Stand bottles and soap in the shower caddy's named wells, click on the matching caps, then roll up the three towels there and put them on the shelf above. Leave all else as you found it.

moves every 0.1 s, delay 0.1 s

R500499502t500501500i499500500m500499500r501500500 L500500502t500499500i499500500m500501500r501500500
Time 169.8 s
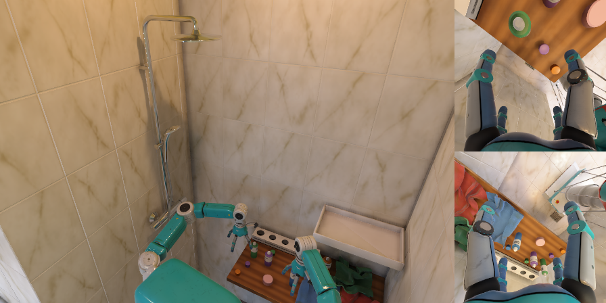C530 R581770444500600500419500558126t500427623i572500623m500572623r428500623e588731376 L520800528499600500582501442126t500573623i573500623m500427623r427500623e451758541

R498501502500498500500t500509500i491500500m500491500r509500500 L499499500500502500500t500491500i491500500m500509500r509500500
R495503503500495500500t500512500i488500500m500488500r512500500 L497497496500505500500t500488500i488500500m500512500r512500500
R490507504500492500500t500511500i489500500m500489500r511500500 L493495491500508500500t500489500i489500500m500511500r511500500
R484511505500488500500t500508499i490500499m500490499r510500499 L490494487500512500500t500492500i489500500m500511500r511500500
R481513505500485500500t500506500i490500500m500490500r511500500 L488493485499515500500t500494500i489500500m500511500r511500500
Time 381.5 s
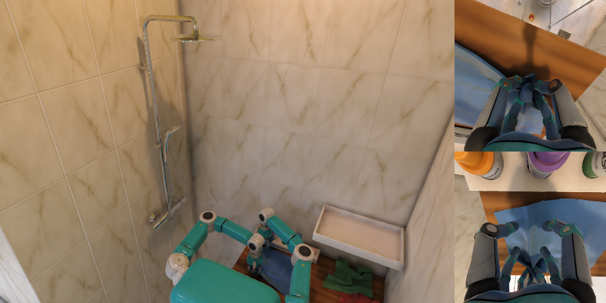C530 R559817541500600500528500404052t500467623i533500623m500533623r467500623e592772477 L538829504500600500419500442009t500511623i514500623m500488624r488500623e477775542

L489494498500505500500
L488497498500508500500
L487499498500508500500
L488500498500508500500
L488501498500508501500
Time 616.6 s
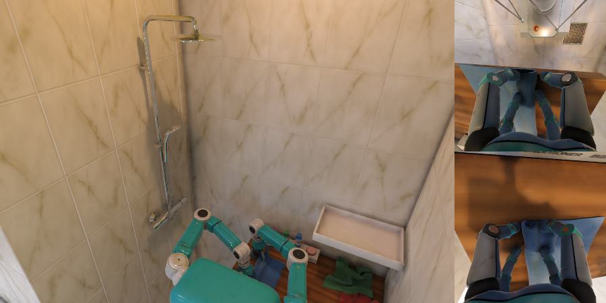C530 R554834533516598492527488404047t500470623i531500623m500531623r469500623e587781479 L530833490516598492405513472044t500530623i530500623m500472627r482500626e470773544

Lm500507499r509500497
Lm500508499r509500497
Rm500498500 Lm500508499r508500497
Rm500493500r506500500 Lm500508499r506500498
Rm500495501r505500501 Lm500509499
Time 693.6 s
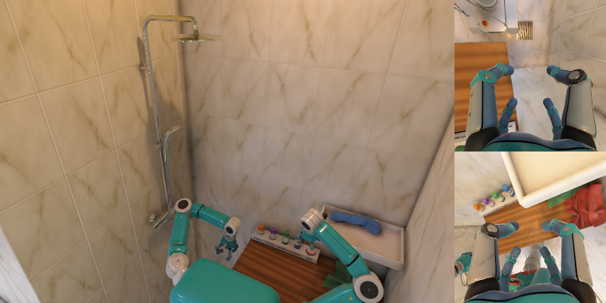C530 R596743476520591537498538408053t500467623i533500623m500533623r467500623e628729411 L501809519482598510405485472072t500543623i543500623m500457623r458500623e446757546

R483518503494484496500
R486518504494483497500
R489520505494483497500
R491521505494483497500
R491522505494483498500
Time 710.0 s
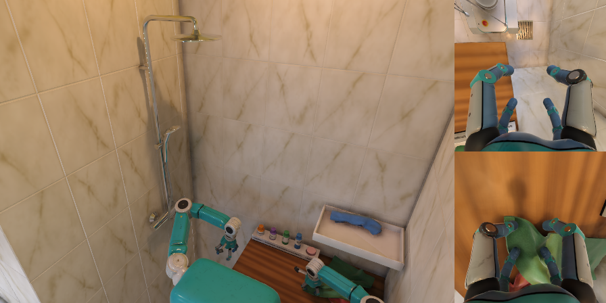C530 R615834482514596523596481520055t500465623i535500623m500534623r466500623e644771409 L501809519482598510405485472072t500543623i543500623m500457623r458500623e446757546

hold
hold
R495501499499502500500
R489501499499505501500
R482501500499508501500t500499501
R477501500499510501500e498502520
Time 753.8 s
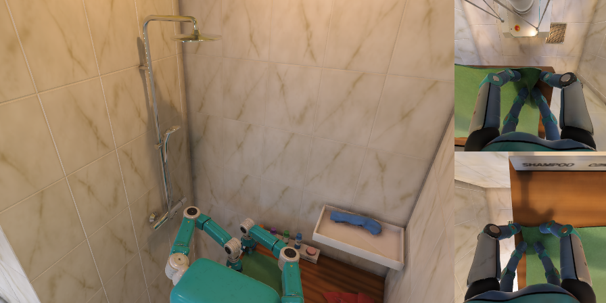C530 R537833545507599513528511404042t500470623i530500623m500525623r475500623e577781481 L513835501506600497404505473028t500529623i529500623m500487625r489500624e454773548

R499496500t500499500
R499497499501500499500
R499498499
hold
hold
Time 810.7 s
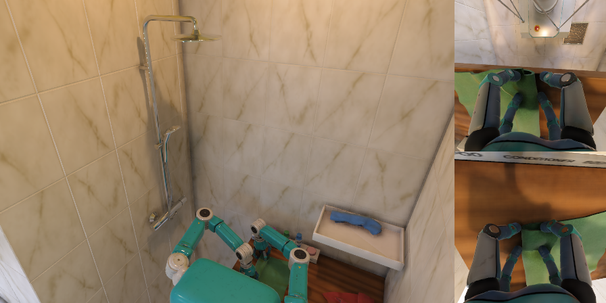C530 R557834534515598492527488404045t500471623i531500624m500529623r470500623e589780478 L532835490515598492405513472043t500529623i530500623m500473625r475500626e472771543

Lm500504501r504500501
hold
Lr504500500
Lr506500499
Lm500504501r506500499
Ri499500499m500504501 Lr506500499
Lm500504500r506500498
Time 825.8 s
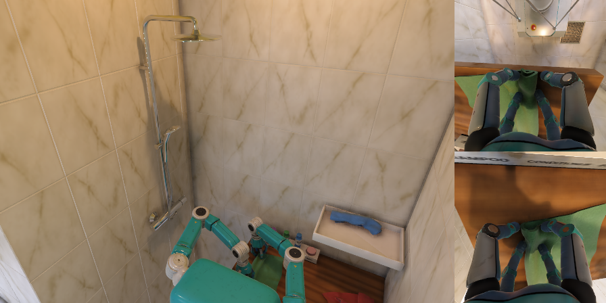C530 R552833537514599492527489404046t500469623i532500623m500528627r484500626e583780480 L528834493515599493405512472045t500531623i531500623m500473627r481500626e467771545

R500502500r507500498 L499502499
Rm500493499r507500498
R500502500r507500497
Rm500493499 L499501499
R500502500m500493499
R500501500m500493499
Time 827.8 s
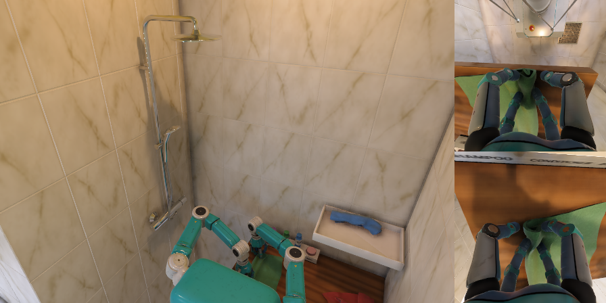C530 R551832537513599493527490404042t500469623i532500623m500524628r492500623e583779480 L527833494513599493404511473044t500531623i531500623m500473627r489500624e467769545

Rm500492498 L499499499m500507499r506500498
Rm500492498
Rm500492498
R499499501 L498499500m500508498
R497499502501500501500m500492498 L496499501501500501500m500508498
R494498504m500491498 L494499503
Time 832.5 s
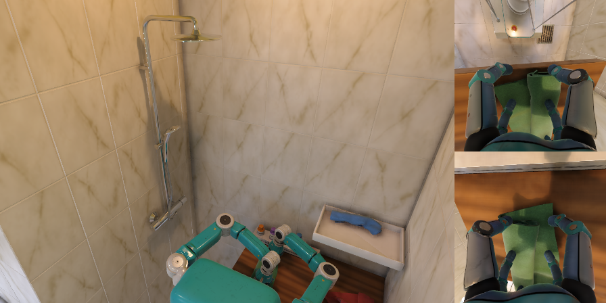C530 R569830528482598510526515405077t500455623i545500623m500545623r454500623e617786462 L545831484481598510405485472076t500545623i545500623m500455623r454500623e501765524

hold
hold
hold
L500498499
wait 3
R500495499500500499500t500508500i492500500m500492500r508500500 L499495500500500499500t500492500i492500500m500509500r508500500
R500491499499500497500t500512500i488500500m500488500r512500500 L500491500499500497500t500488500i488500500m500512500r512500500e494492504
R499485499498500495500t500511500m500488500r512500500 L500486501498500495500m500511500r512500500
R498482499497500494500t500505499i493500499m500493499r507500499 L499483501497500494500t500496499i493500499m500506499r507500499
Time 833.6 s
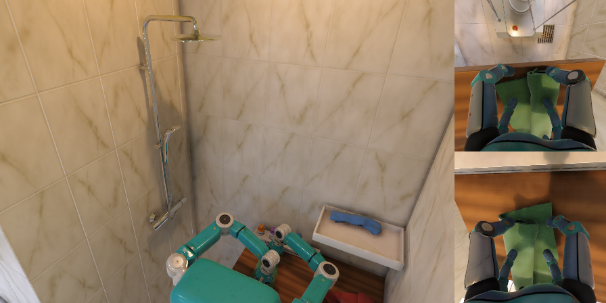C530 R570828528485598509526513404061t500464623i537500623m500538623r462500623e616783463 L545828484484598509405488472060t500536623i537500623m500463623r462500623e499762525

R494483501496500493500t500502500i497500500m500497500r503500500 L495483503496500494500t500498500i497500500m500502500r503500500
R490486504496500493500t500505499i493500498m500493498r507500498 L491485505496500493500t500496499i494500499m500505499r506500498
R486489506497500493500t500510497i486500496m500486496r514500496 L487489507496500493500t500491498i488500497m500512497r513500497
R484493507497500494500t500500501i501500500m500500501r500500501 L484492508497500494500t500498500i497500500m500503500r503500500
R483496508497500493500i505500502m500505502r495500502 L483496508497500494500t500503501i504500501m500497501r496500501
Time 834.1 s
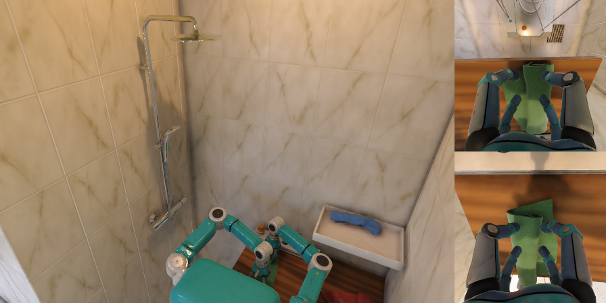C530 R565821530497600503527503404039t500473621i525500621m500525621r475500621e606776471 L542821487497600502404497473041t500528622i526500621m500473621r474500621e488759533

R482499508496500492500t500495502i507500502 L483499508496500493500
R482502509496500492500t500498500 L483501508495500492500m500496501
R484503508496500492500 L483503508495500492500
R487503506496500493500 L487503507496500493500
R491502504498500495500 L491502504498501495500
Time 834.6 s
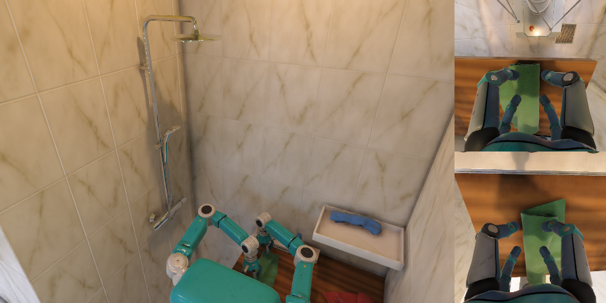C530 R557822534510599494527492404051t500468623i532500623m500532623r468500623e590773478 L533822491510599494404508472051t500532623i532500623m500468623r468500623e472764542

R495500501499500497500 L495500501
hold
hold
hold
R501502499 L501502499
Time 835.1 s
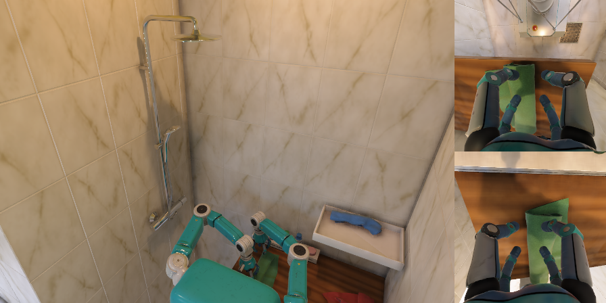C530 R555822535514599493527489404051t500468623i532500623m500532623r468500623e587773479 L531823492513599493404511473051t500532623i532500623m500468623r468500623e470764543

R502505498 L502505499
R504509498 L503509498
R505511497 L504511498
R505512496 L504513497
R505513496 L503513498
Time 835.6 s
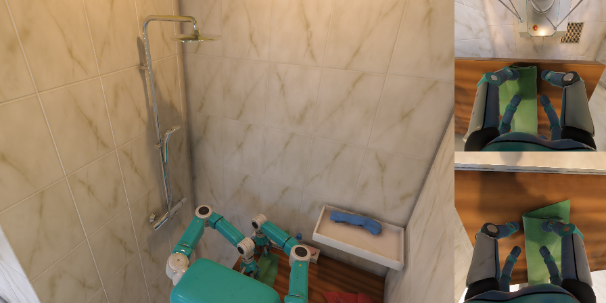C530 R557828534514599493527489404051t500468623i532500623m500532623r468500623e590776478 L533828491513599493404511473051t500532623i532500623m500468623r468500623e473768543

R504513497 L502513498
R502513498 L502513498
R501510499 L501511499
R500507499 L500507499
L500504499
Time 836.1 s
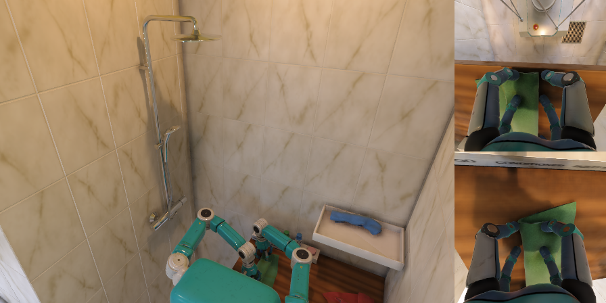C530 R559833533514599493527489404051t500468623i532500623m500532623r468500623e591779478 L534834491514599493404511473050t500532623i532500623m500469622r468500623e474772543

Lm500498501
Ri501500501
Lm500497502
Li501500501m500503501r503500501
hold
L499502499499500501500m500503501r503500501
Ri502500500 Lm500503501r503500501
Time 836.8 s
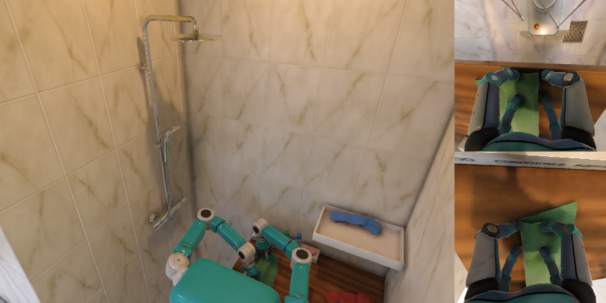C530 R559834533515599492527489404051t500468623i532500623m500532623r468500623e591779478 L535834491514599493405512473049t500532623i532500623m500470622r470500624e474772543

Lm500503501r503500501
Lr503500501
Lm500504501r503500501
Lr503500501
Ri502500501 Lr504500501
hold
Rm500500501 Lm500504501r504500500
Lr504500500
L498503499r504500500
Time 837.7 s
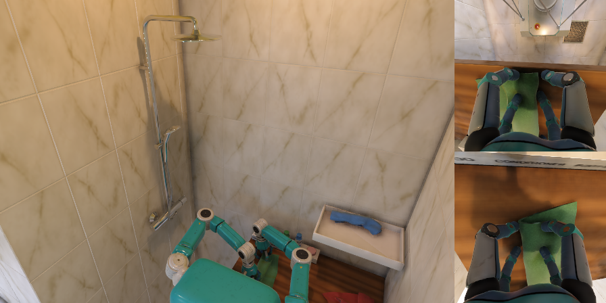C530 R559834533515599492527489404051t500468623i532500623m500532623r468500623e591779478 L535834491515599493405512473047t500532623i532500623m500471624r477500626e474772543

Rm500495501r506500500 Lr504500500
Rm500496501r504500501 Lr505500500
Rr504500501 Lm500504501r505500499
R501503500m500496501r504500501 Lr506500499
Rr504500501 Lr506500498
Rr504500501 L498503499500500502500r506500498
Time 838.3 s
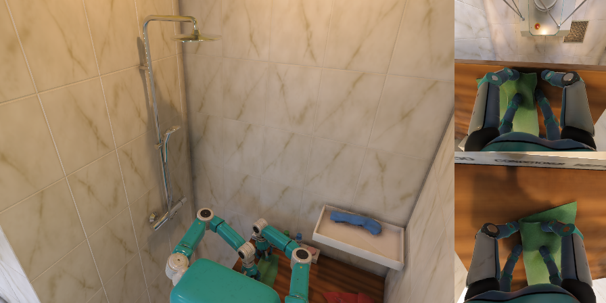C530 R559833533515599492527488404050t500468623i532500623m500531624r473500625e591779478 L535834491515599493405513473047t500532623i532500623m500472625r482500626e474772543

Rm500496501r504500501 Lr506500498
Rr504500501 L498504499m500504501r506500498
Rr504500501 Lr506500498
Rm500496501r505500500 Lr506500498
Rr506500499 Lr506500498
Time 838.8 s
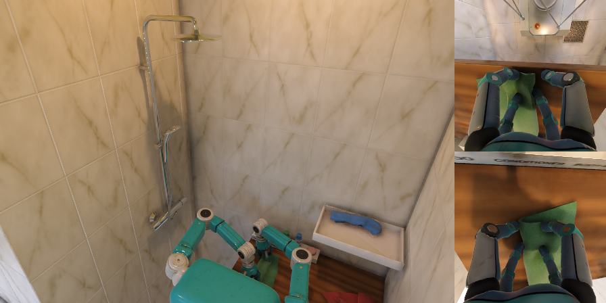C530 R559833533515599492526488404049t500468623i533500623m500531625r478500626e591779478 L535834491515599493405513472047t500532623i532500624m500472626r488500624e474772543

Rr507500499 Lr506500498
Rm500496501r507500499 Lr506500498
Rr507500498
Rr508500498
Rm500496501r508500497 Lm500504501
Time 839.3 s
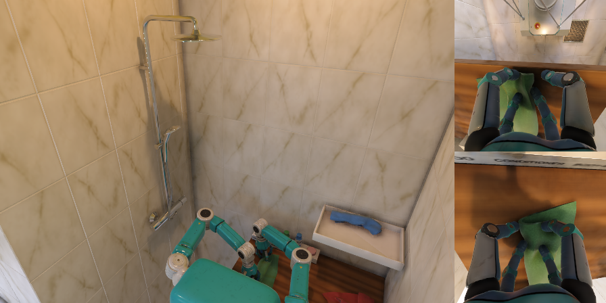C530 R559833533515599492526488404049t500468623i533500623m500530626r486500625e591779478 L535834491515599493405513473047t500532623i532500624m500472626r491500624e474772543

Rr507500497
Rr507500497
Rm500496501 Lm500505500
Rm500495500
R501504500m500495500 Lm500505500
Rm500494500r503500499 L499504499
hold
R500503500 Lm500505500
Rm500494500 L498503500m500506500
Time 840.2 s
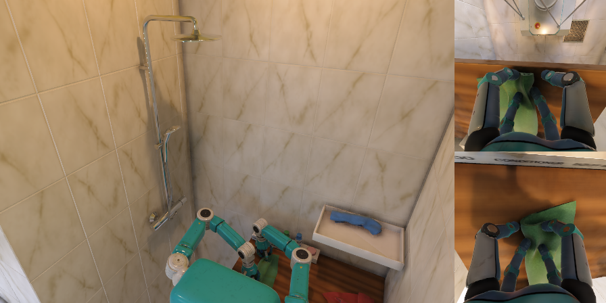C530 R559833533515599492527488404047t500468623i533500624m500529627r492500623e591779478 L535834491515599493405513472046t500532623i532500624m500473627r492500624e474771543

Rm500494499
Rm500493499 Lm500506499
R500503500 Lm500507499
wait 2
R499502501501500501500 L497502500
R499500501 L497500500
R498499501502500502500 L496500500500500503500
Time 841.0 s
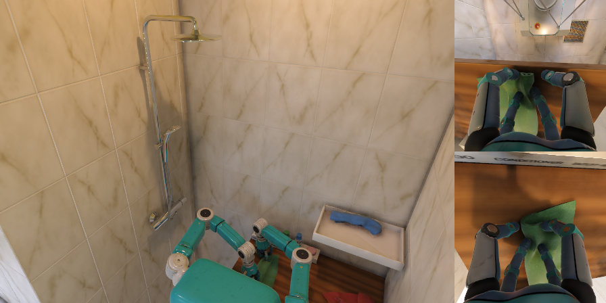C530 R559833533514599492527488404047t500468623i533500624m500528627r493500623e591779478 L535833491515599493405512473046t500532623i533500624m500473628r492500624e473771543

R497499501m500493499 L496499501
R497498501m500493499 L496498501m500508498
R497497501m500493499 L496498500500500502500
R497498501m500493499 L497498500m500507498
Rm500493498
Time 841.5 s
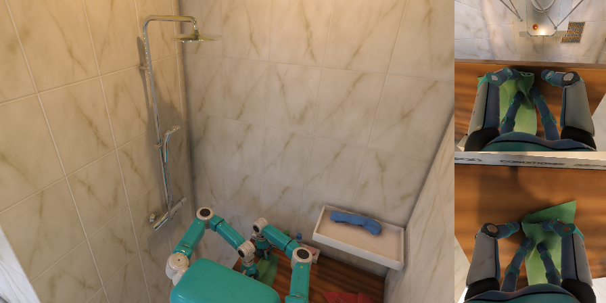C530 R558832533513599493527490404043t500468623i534500624m500525627r494500623e591779478 L533832492513599493404510473044t500532623i533500624m500475627r492500623e473770543

Rm500492498
hold
Rm500493499
Rm500493498
Rm500493498
Rm500492498
hold
R499499501 L498500500
R496499502m500492497 L495500501
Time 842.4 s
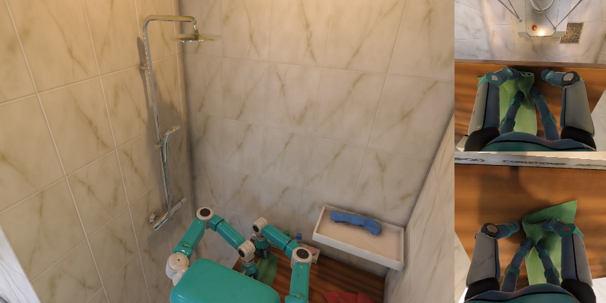C530 R557832533513599493527490404039t500468623i534500624m500520627r494500623e591778478 L533832492512599493404510473043t500532623i533500624m500475627r492500623e473770543

R492499504501500501500 L492499503501500501500
R489499505m500492497 L489499504
R488499506501500501500 L488499505
R488499506 L488499505500500501500
R488499506501500501500 L488499505e490495502
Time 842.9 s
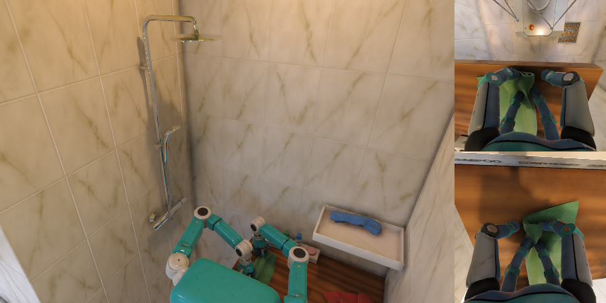C530 R552831536511599494527491404038t500468623i534500624m500519626r494500623e585778480 L528832494511599494404509473043t500532623i533500624m500475627r492500623e468769545

R488499506 L489499505501500501500e489495503
R488498506501500501500e486504503 L488499506
R488498506501500501500e486504503 L488499505500500502500m500506499
R492496504501500502500e494501501 L491497504501500503500
R497491502502500504500e505496499 L494494503502500503500m500507499
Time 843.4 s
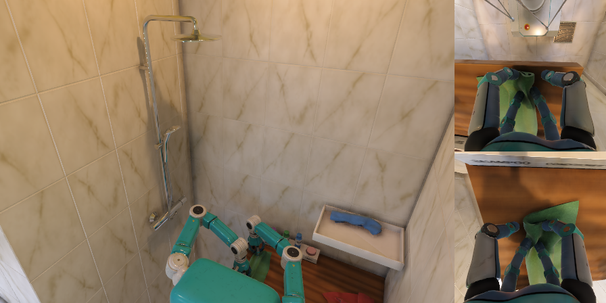C530 R546831540509599495527493404037t500468623i534500624m500519626r494500623e579779481 L522831498509600495404507473043t500532623i533500624m500476627r492500623e463768546

R502489499503500505500e515497497 L498491500502500504500m500507498
R505489497504500506500m500493498 L503489497502500505500m500508498
R509491495504500507500m500493498 L508490495503500506500
R511493493503500507500m500493498 L510492493504500507500m500507498
R512494493503500506500m500492497 L510494493504500507500m500507498
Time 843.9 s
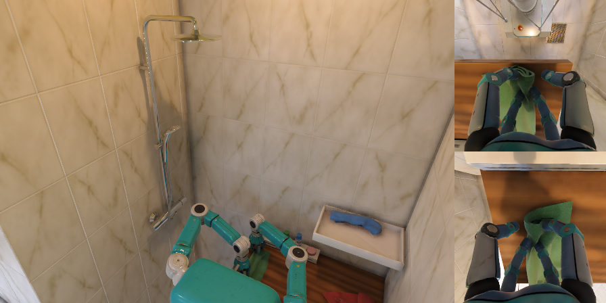C530 R549827538498600502527502404036t500468623i534500624m500517626r494500623e590779478 L524827497499600500404499473040t500532623i533500624m500479627r493500623e470763543

R512494493504500506500 L510495493504500507500m500507498
R511495493504500507500m500492497 L511495493504500507500m500507498
R512497493503500507500 L511496492504500506500m500507498
R512498493503500506500 L511498492503500506500m500507498
R512498493503500505500 L511498493503500506500m500507498
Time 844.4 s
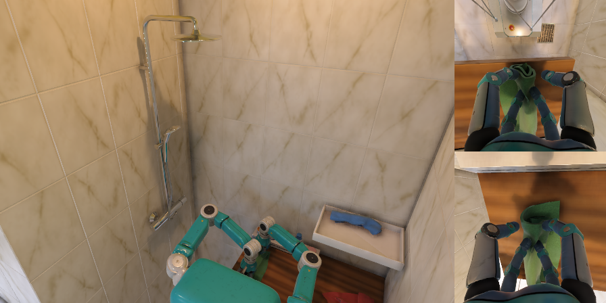C530 R555825535487599508526511404035t500468623i534500624m500517626r494500623e604782472 L529826494488599507404490473038t500532623i533500624m500480627r493500623e483760536

R512499493503500505500 L511499493503500505500m500508498
R512499492503500505500 L511500492503500505500
R511501493502500505500 L510502492503500505500m500508497
R511503493502500505500 L510503493503500504500m500508497
R511503494502500504500 L510503494503500504500
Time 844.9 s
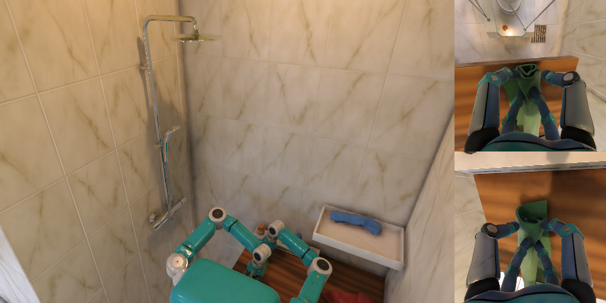C530 R561826532478597513525518405035t500468623i534500624m500516626r493500623e613786466 L535826491478597512406482472037t500532623i533500624m500482627r492500623e494761529

R511503494502500504500 L510504493502500504500m500508497
R511504494502500504500 L510505493502500504500
R511505494502500504500 L509505493502500504500
R510506494502500504500 L508506494502500504500
R509506495502500503500 L508507494502500503500
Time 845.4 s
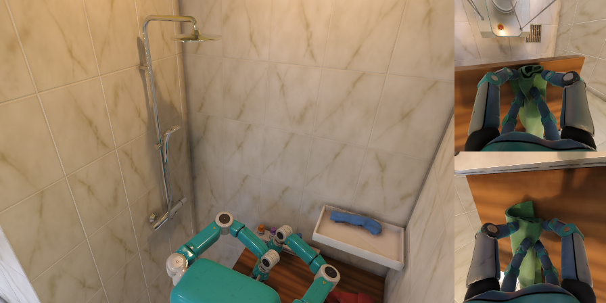C530 R567829528470594517523524406035t500468623i534500624m500516626r493500623e620790459 L541830487470594517408475471037t500532623i533500624m500482627r492500623e502763522

R507505496502500502500 L507506495502500502500
R505504497502500502500 L505504497501500502500
R503502498 L502502498
hold
hold
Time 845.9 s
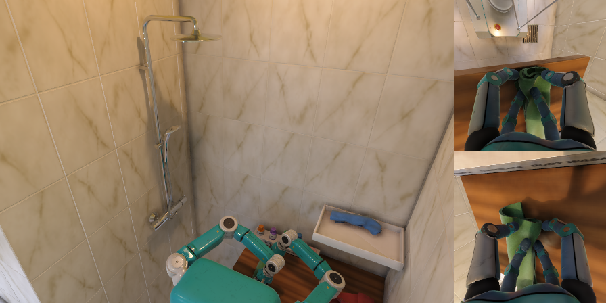C530 R569831527468593519523527406035t500468623i534500624m500516626r493500623e623792456 L543832486467593518408473470037t500532623i533500624m500482627r492500624e505765519

R498499500
R497500500 L499500499
R496500501m500492497
R495501502 L499500500
R496501502 L499500500
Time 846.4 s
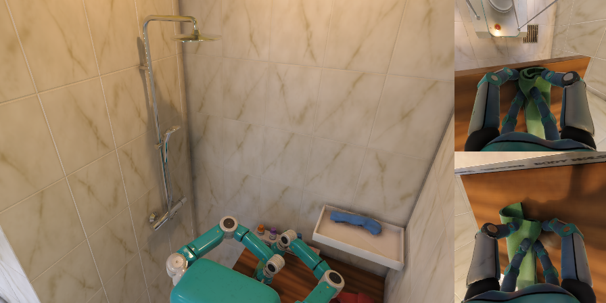C530 R568832528468593519523527406034t500468623i534500624m500516626r493500623e622793457 L543832486467593518408473470037t500532623i533500624m500482627r492500623e505765519

R497500502 L498501499
hold
hold
hold
R501498499499500498500i499500499m500519496r473500499 L500499498499500497500i500500499m500483495r474500499
R502497498497500495500t500491500i507500499m500531494r457500496 L501498497497500495500t500509500i509500499m500472493r458500496
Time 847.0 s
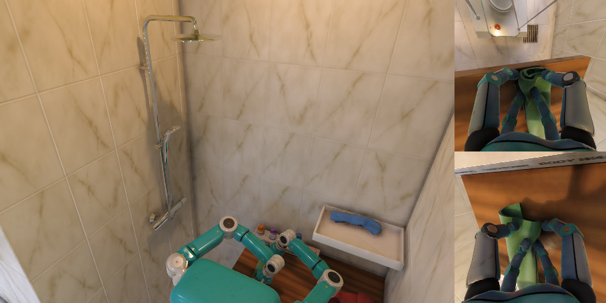C530 R567832528468593519523527406035t500468623i534500624m500516626r492500623e621792457 L543832486467593518408474470037t500532623i533500624m500481627r491500623e504765520

R502497498496499493500t500487500i511500499m500537493r450500493 L502498497496500493500t500513500i512500499m500466491r451500493
R502496498496499492500i511500500m500520499r467500495 L502497498496500492500t500511500i511500500m500480498r460500492
R502495498496500491500m500506501r491500500 L502495497496500492500m500494502r475500493e491497509
R502495498496500492500i503500500m500498503r506500504 L502494497496500492500r496500501e491495508
R500496498497500495500r509500504 L501496498497500495500m500504502r512500506
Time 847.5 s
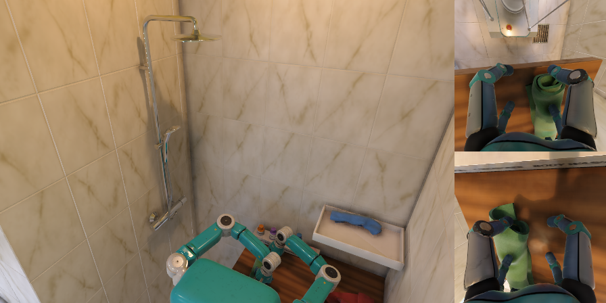C530 R569831527481597512526516405079t500455623i544500623m500548622r447500620e618786462 L544831485480597511405484472080t500545623i544500623m500452622r438500616e500764524

Rm500498501 Lr516500507
Rr504500501 Lr513500504
R500498499
Lr504500501
hold
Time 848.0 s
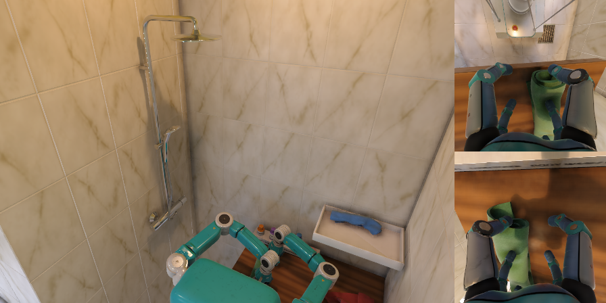C530 R569830527483598509526514405077t500455623i545500623m500545623r455500623e617786462 L544831485483598509405486472077t500545623i545500623m500455623r454500623e499764525

Lr502500500
R500497499t500491500i508500500m500508500r492500500 L499496498r502500500
R500496499t500483500i517500500m500516500r483500500 L498493496500500499500r502500500
R500493499500500499500t500477500i524500500m500524500r476500500 L497488493
R500490498499500498500t500482501i521500500m500521500r479500500 L496482491499500499500r501500500
R500488498499500498500t500490500 L494478492499500499500r499500500
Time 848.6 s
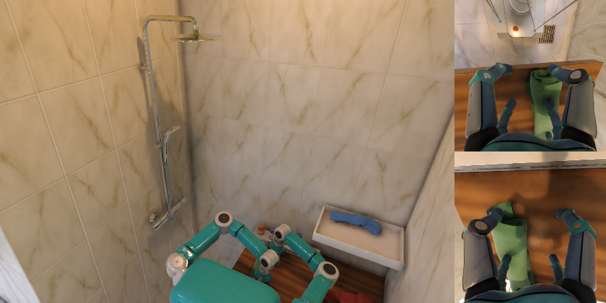C530 R570827527485599509527512404126t500430624i571500623m500571624r429500623e617785463 L543825482484598509405487472077t500545623i545500623m500455623r456500623e499761525

R500487498499500498500t500495499 L492477493r499500500
R499487498 L489479497
R499488498499500499500 L485484502
R499488498499500498500 L482489507
R498488498 L480491509
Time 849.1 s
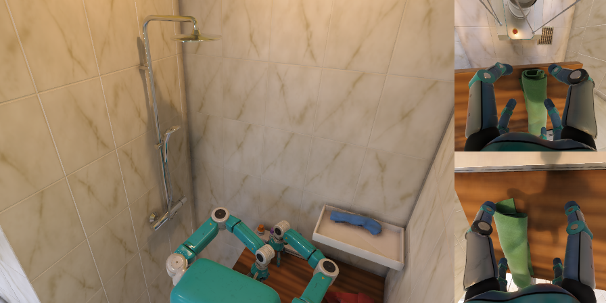C530 R570822526487599507527510404126t500427623i573500623m500573624r427500623e616780464 L537817482485598509405488472077t500545623i545500623m500455623r455500623e494756528

R497488497500500498500 L479492509
R496489497499500498500 L479492509
R494490496499500498500 L479492510
R493492495499500498500 L479492510
R492494494499500498500 L479492510
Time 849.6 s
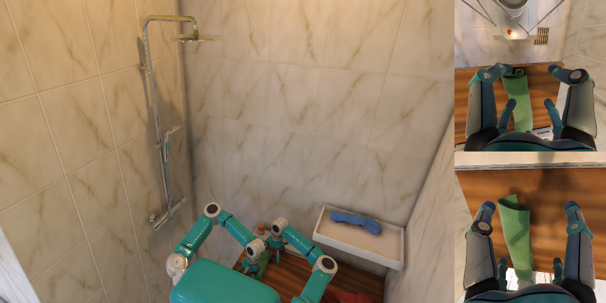C530 R567817525491599506527508404126t500427623i573500623m500573624r427500623e615777465 L526814488485598508405488472077t500545623i545500623m500455623r455500623e483754534

R491495493499500498500 L480492510e479493509
R490495493499500498500 L481493511
R490496493499500498500 L482495513
R491497493 L483496516
R491498493499500499500 L486497519501500501500
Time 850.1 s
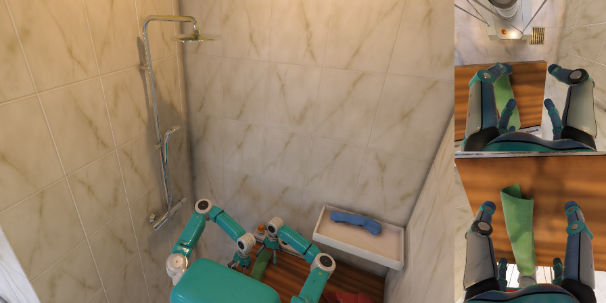C530 R563816521494600504527506404126t500427623i573500623m500573624r427500623e613775466 L516811495485598508405488472077t500545623i545500623m500455623r455500623e471752540

R491499492499500498500 L487497519
R492499491499500498500 L487498519
R492499491 L487498520
R491500491499500499500 L487498520501500501500
R491500492499500498500 L487497519
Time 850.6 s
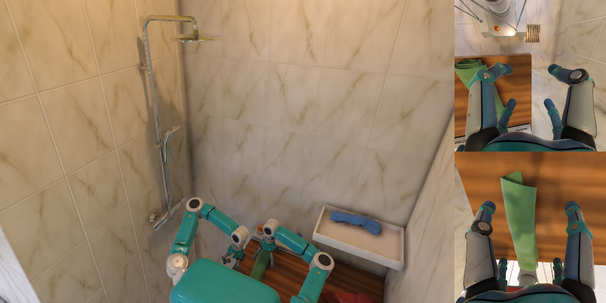C530 R558816517497600502527503404126t500427623i573500623m500573624r427500623e611775467 L509810506484598509405487472077t500545623i545500623m500455623r455500623e460753543

R491500492499500498500 L486497519
R492500492 L487498519500500501500
R492500491499500499500 L487498519e479499501
R493500492 L489498517501500501500
R494500494499500499500 L491497512
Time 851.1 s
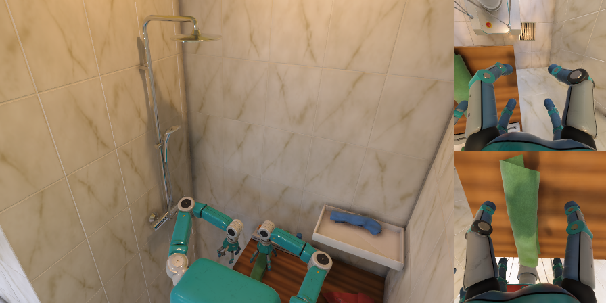C530 R554817513499600501527501404126t500427623i573500623m500573624r427500623e610775469 L502810517482598510405485472077t500545623i545500623m500455623r455500623e448754545

R496499496 L494498507
hold
hold
hold
R499502499
R498506499500499500500
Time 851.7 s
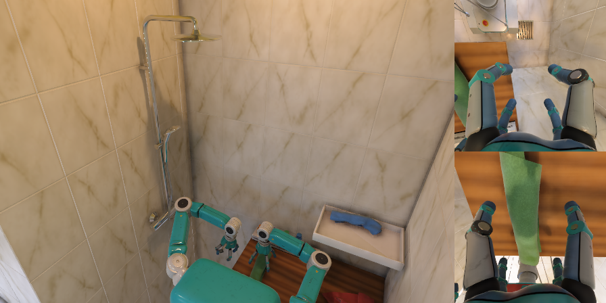C530 R553817513500600500527500404126t500427623i573500623m500573624r427500623e609775469 L501810519482598510405485472077t500545623i545500623m500455623r455500623e446754545

R496511499500497500500
R494514499500496500500
R494516500501496500500
R495517500501497500500
R496517499500498500500
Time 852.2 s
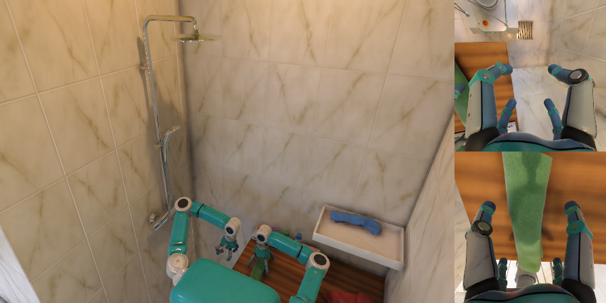C530 R551825513500600501533501405126t500427623i573500623m500573624r427500623e608780470 L501810519482598510405485472077t500545623i545500623m500455623r455500623e446754545

R497517499
R499517499
R500516499
R500512499
R499508500
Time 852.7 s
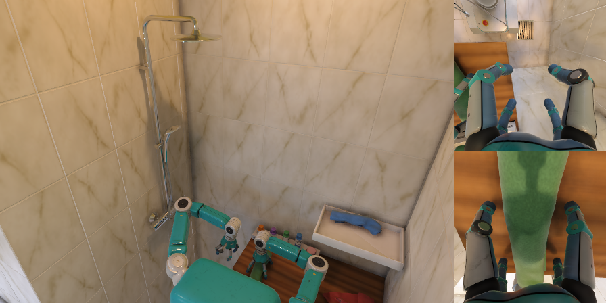C530 R550834513500600500534500406126t500427623i573500623m500573624r427500623e608785470 L501810519482598510405485472077t500545623i545500623m500455623r455500623e446754545

R499504500
hold
hold
Rt500505501i495500500m500495500r504500500
Rt500513501i488500500m500487500r512500500
Rt500512500
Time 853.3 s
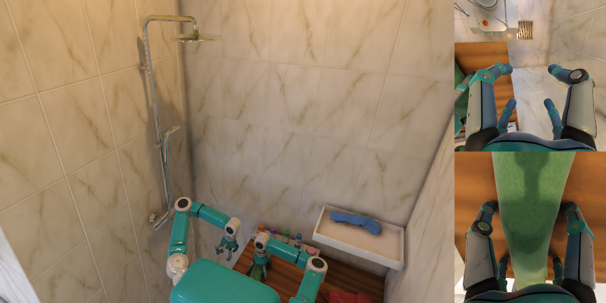C530 R550836513500600500534500406122t500433624i567500624m500568624r432500624e607785470 L501810519482598510405485472077t500545623i545500623m500455623r455500623e446754545

Rt500509499i490500499m500490499r510500499
Rt500506499i490500499m500490499r510500499
Rt500505500i489500500m500489500r511500500
Rt500505500i488500500m500488500r512500500
Rt500506500i488500500m500487500r512500500
